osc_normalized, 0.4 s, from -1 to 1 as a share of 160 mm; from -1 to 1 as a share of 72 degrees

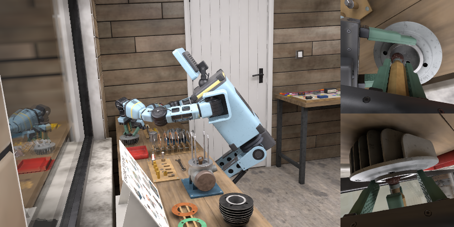R 672 116 62, 29 80 -53, -94 35 1, 68. L 677 112 84, -7 -22 -97, 35 91 -23, 25. Base. Camera 51 2115 672, 16 -96 -23, -99 -15 -6

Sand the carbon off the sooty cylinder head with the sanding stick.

[0.000, 0.000, 0.000, 0.000, 0.000, 0.000, -0.07, 0.064, 0.044, 0.001, 0.000, 0.000, 0.000, 0.99, 0.000, 0.000, 0.000]
